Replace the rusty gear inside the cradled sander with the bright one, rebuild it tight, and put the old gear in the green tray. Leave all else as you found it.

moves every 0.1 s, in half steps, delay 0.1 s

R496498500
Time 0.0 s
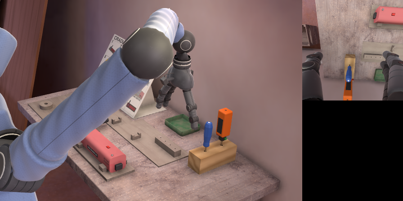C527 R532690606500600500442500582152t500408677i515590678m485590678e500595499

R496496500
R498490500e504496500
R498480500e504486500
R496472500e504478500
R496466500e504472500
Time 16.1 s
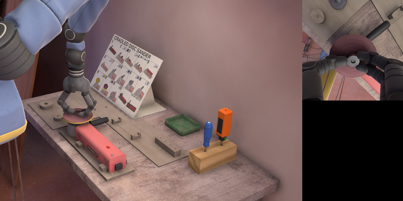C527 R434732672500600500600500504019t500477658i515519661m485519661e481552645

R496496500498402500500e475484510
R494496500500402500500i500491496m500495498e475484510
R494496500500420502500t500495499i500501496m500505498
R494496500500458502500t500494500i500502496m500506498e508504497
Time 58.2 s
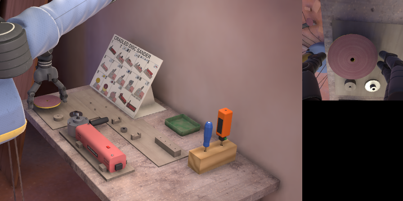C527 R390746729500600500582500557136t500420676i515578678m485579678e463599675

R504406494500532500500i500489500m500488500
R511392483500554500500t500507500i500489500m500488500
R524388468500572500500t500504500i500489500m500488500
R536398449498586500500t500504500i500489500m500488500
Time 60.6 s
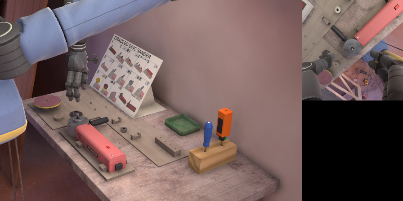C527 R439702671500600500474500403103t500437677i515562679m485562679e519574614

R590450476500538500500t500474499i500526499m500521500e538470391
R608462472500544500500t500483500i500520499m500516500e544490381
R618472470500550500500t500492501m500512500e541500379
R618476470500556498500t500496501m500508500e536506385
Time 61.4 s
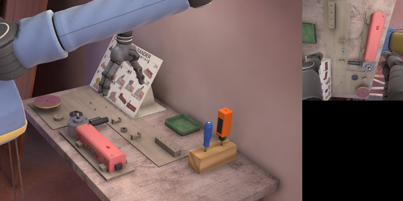C527 R487691660499600500414499449152t500408677i515590678m485590678e534571568

R618492468500568496500e503490424
R618492468500568498500e505508429
R620496467500568498500e509520431
R620496467500566498500e508524441
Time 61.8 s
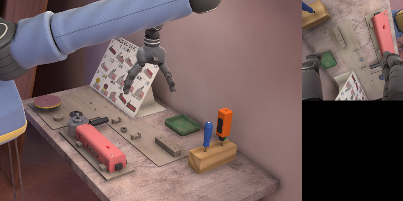C527 R514690653499600500400499497152t500408676i515590678m485590678e535571552

R620496469500564496500e506524449
R618498468498564496500e505522460
R616498468498560498500e506522466
R618496470500558498500e504520474
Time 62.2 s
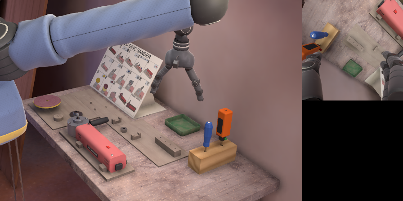C527 R540690646499600500409499542152t500408677i515590678m485590678e536576542

R620496469500554496500
R620496469500550496500
R612498470500544496500
R604502473498536496500e504514506
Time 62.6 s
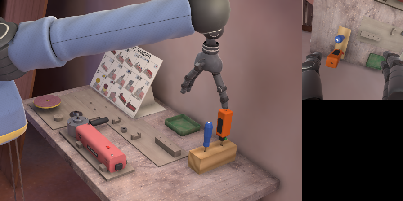C527 R566690640499600500432499573152t500408677i515590678m485590678e537580538

R581508478498526496500e505512512
R555512488500516496500e505514512
R528510494500508496500
hold
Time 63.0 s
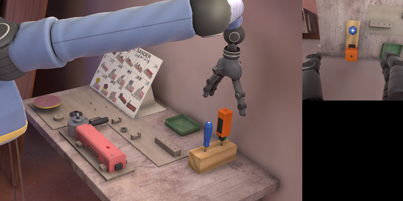C527 R580693637500600500443500582152t500408677i515590678m485590678e538582539

hold
hold
hold
hold
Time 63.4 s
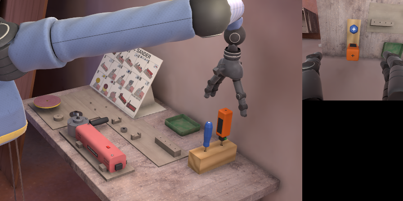C527 R580693637501600500443500582152t500408677i515590678m485590678e538582539

R496498502
R494496504
hold
hold
hold
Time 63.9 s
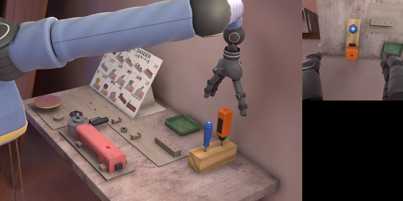C527 R579692637501600500443501582152t500408677i515590678m485590678e538581540

R485496517
R473496538
R459496565
R448496582e503498566
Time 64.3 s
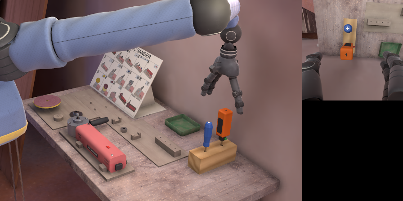C527 R575692645501600500443501582152t500408677i515590678m485590678e538581545

R439496595e500494578
R437500597e498498580
R446528582502500502500e501518574
R460560561
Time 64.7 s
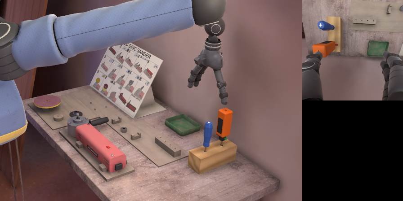C527 R563693662501600499443501582152t500408677i515590678m485590678e537580558

R480592527
R492610507
R500612494e513566513
R498600494e509554513
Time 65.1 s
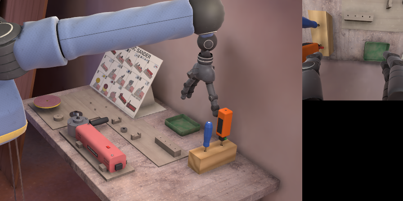C527 R560717668499600499443500582152t500408677i515590678m485590678e539592568

R498576496
R498552496
R503524492
R505506486
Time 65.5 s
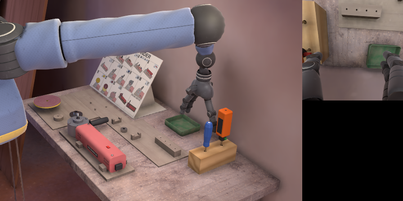C527 R560729667500600500443500582152t500408677i515590678m485590678e540599569

R507496483
R507496485
R505498490
R503498492
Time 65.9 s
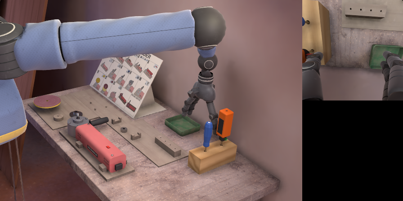C527 R562729664500600500443499582152t500410677i515590678m485590678e541599566

hold
R498498498
R491496511t500497499
R483492521t500503500i500495501m500496500
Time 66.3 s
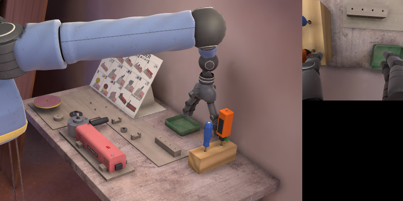C527 R562729664500600500443499582152t500408677i515590678m485590678e541599566

R485474519t500512500i500487501m500488500
R491450509i500488500e496478504
R496420502t500510499i500490499m500490499e494460496
R496400500t500508499i500490499m500490499e491450493
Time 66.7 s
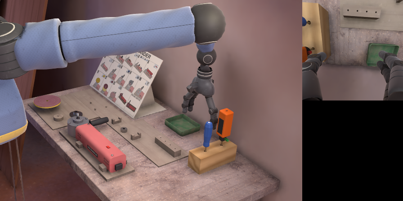C527 R561720667500600501443500582134t500420677i515576678m485577679e540594567

R494384502t500507500i500489500m500489500
R498382498t500506500i500488500m500489500
R514398477t500507500i500488500m500488500
R532424448t500507500i500488500m500489500e495470460
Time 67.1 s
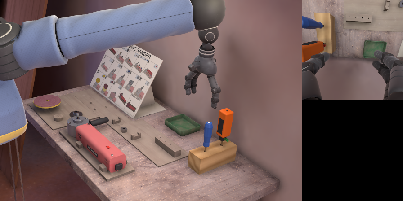C527 R562697665500600501443499582111t500429677i515563678m485564678e538583561

R550458420t500508500i500488500m500488500e498484442
R559486404t500508500i500488500m500488500e501500434
R563502399t500509500i500488500m500488500e503514432
R560514408t500509500i500489500m500488500e502516438
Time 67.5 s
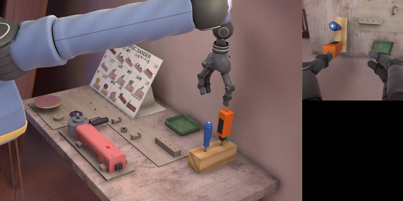C527 R574693646500600501443499582087t500439677i515548678m485549678e538581546

R540552437t500510500i500495500m500495500
R516590471t500510500i500496500m500495500
R501608492t500511500
R498602500t500501500i500499500m500499500e511550513
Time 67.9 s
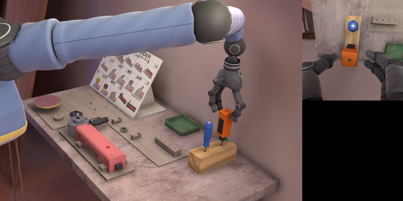C527 R580706638499600500443499582070t500449677i515542678m485543678e539587542

R496578500t500503499i500495499m500495499
R494552498t500503500i500499500m500499500
R494524498t500505500
Rt500505500
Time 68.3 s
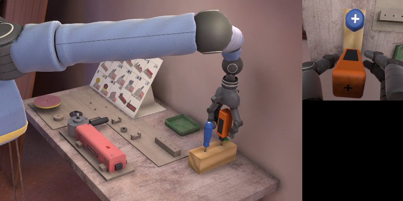C527 R581722637499600500443500582063t500454676i515539678m485540678e541595544

Rt500504500i500497500m500496500
R498496500500500498500t500502500i500501500m500501500
Ri500501500m500501500
hold
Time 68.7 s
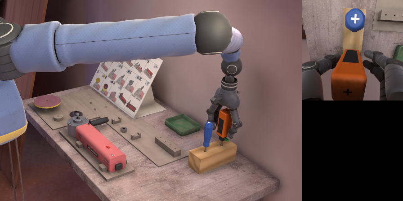C527 R581722638500600500443500582059t500458676i515540678m485540678e541595544

Rt500504500i500495500m500495500
R498496498504502502500t500505500i500495500m500495500
R502496494506504502500t500505500i500495500m500495500
Rt500505500i500495500m500495500
Rt500505500i500495500m500495500
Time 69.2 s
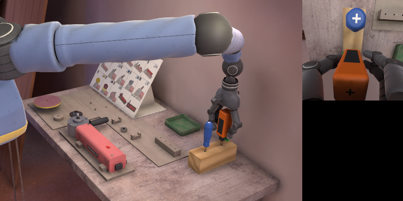C527 R581722637500600503444498583050t500463677i515535678m485536678e541596541

Rt500505500i500495500m500495500
Rt500505500i500495500m500495500
Rt500505500i500495500m500495500
Rt500501500i500499500m500499500
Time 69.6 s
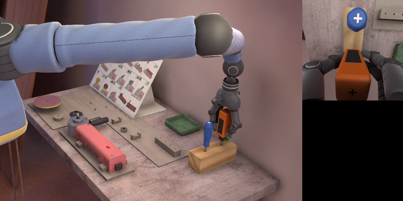C527 R581722637500600503444497583039t500468677i515530678m485530679e541596541

Rt500511497i500492498m500492498
Rt500523491i500483494m500483494
Rt500531487i500476491m500476491
hold
Ri500476492m500476492
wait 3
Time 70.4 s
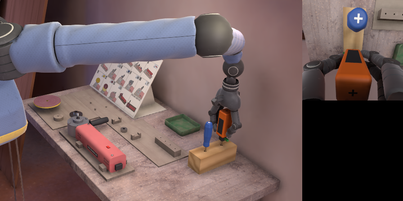C527 R581723637499600503444497583035t500471676i515529678m485529678e541596541

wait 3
R496476498
R498458498
R498442498
R496436498e496476500
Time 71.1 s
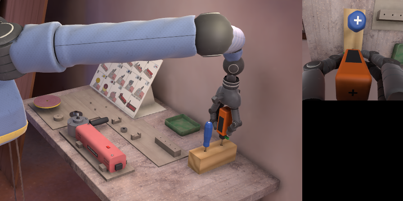C527 R581718637500600503444497583035t500471676i515529678m485529678e540594539

R496424498e494468500
R494414500e492462499
R469406508
R437406521
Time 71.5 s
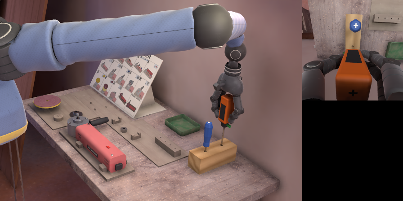C527 R581704636500600503444497583035t500471676i515529678m485529678e539588537

R404434531
R382468538e497484514
R371490541e500490524
R371494545e502496528
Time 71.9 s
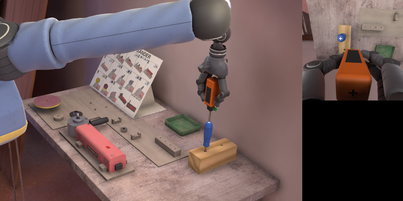C527 R563691641500600503444498583035t500471676i515529678m485529678e537582536

R369496543498498502500e503496536
R369496541e499486546
R367496544e492464555
R367496544e490464561
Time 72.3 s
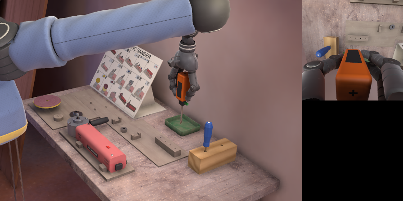C527 R533691651500600502444499583035t500471676i515529678m485529678e536576547

R367496542e493478565
R369496541e495490569
R369496543500500502500e493492577
R369496543e490494583
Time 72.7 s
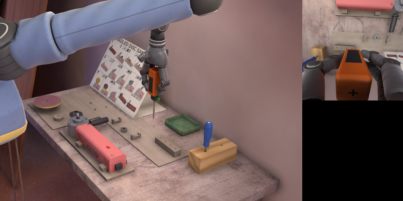C527 R509691658501600501444499583035t500471676i515529678m485529678e535572558

R367498542498498502500e486494591
R369496541e481494596
R367496544e477494598
R369496541e471496600
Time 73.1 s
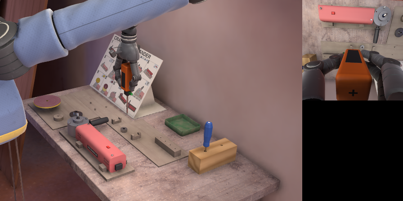C527 R479691668501600500443500582035t500471676i515529678m485529678e529568583

R369496541e467498603
R371500541e461500605
R384514536e463510599
R406530531e470526586
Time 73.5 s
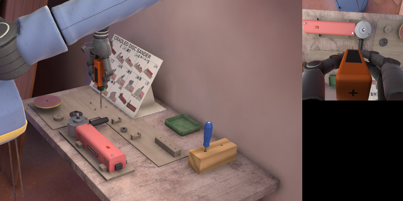C527 R455692675500600500443500582035t500471676i515529678m485529678e523566601

R445544516e484536557
R478546506
R498528498
R500508496500500500500
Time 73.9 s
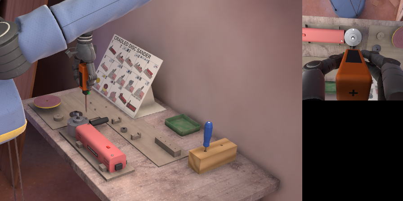C527 R442701679500600500443500582035t500471676i515529678m485529678e518573615

R498496500
hold
hold
R496496500
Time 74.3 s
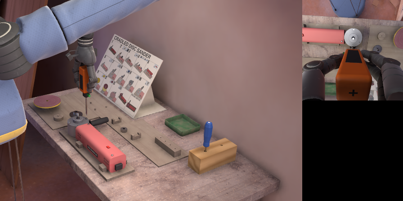C527 R442702679500600500443500582035t500471676i515529678m485529678e518573616

hold
R498498500
hold
R496498500
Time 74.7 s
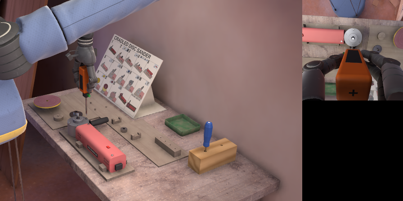C527 R442702679500600500443500582035t500471676i515529678m485529678e518573616

hold
hold
R496502500
R496512500
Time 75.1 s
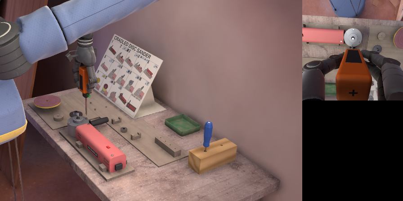C527 R442703679500600500443500582035t500471676i515529678m485529678e518574616

R496518500
R496514500
R496510500
R496508498
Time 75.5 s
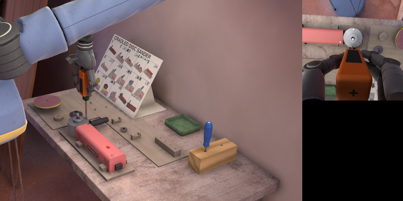C527 R442706679500600500443500582035t500471676i515529678m485529678e518576617

R496508498
hold
hold
hold
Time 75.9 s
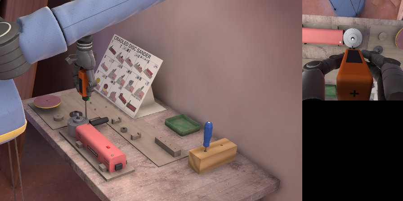C527 R442706679500600500443500582035t500471675i515529678m485529678e518577618

hold
hold
hold
hold
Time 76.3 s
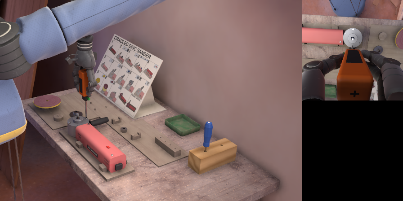C527 R442706679500600500443500582035t500471675i515529678m485529678e518577618

hold
hold
R498508498
hold
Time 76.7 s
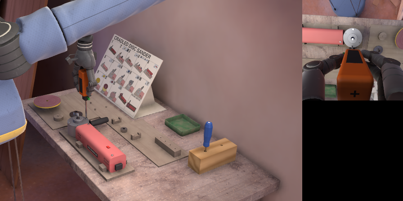C527 R442706679500600500443500582035t500471675i515529678m485529678e518577618

R498508498
R498506498
hold
hold
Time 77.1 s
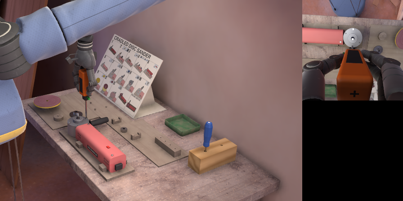C527 R442706679500600500443500582035t500471675i515529678m485529678e518576617

hold
hold
hold
hold
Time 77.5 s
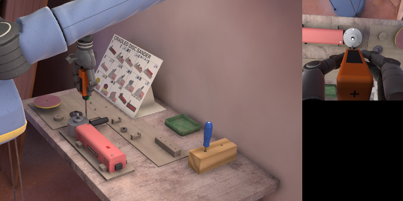C527 R442705679500600500443500582035t500471675i515529678m485529678e518576617

R496506498
hold
hold
R498508498
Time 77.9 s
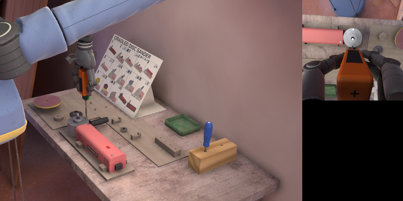C527 R442705679500600500443500582035t500471675i515529678m485529678e518576617

hold
hold
R496506500
hold
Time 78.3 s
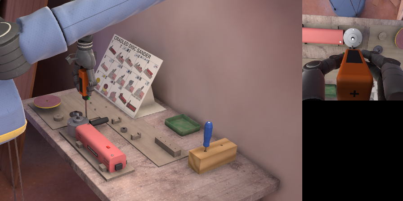C527 R442705679500600500443500582035t500471675i515529678m485529678e518576617

hold
R498508498
hold
hold
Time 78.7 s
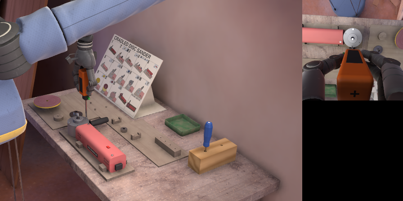C527 R442705679500600500443500582035t500471675i515529678m485529678e518576617

hold
hold
hold
hold
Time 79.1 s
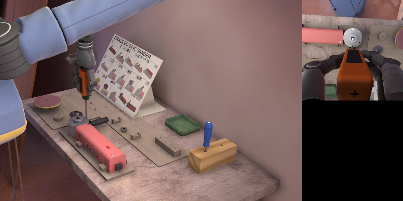C527 R442705679500600500443500582035t500471675i515529678m485529678e518576617

R496484498t500528489i500475491m500475491
R492458497
R471434482
R445432464e485452491
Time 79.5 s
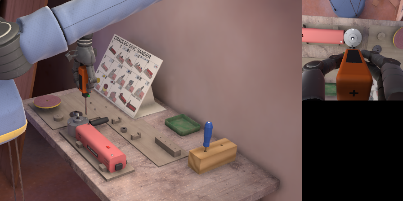C527 R440698677500600500443500582035t500471676i515529678m485529678e518572615

R424466451e479472516
R418510450e483506537
R444540468e495532536
R477546488e504538522
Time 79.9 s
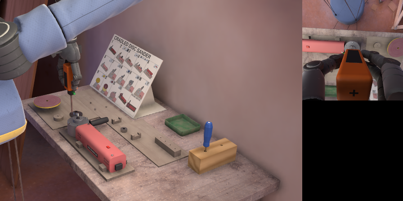C527 R426698668501600500443500582035t500471676i515529678m485529678e513570622

R496530496e508528505
R498508498e506512498
Re506504496
hold
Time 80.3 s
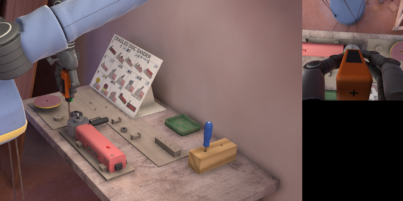C527 R426702667500600500443500582035t500471676i515529678m485529678e513573624

R496498500
R498508500
R498516500
R498516500
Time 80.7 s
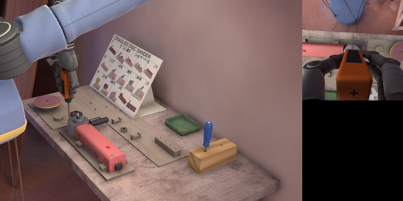C527 R426705667500600500443500582035t500471676i515529678m485529678e514575624

R496510500
R496508500
R496508500
hold
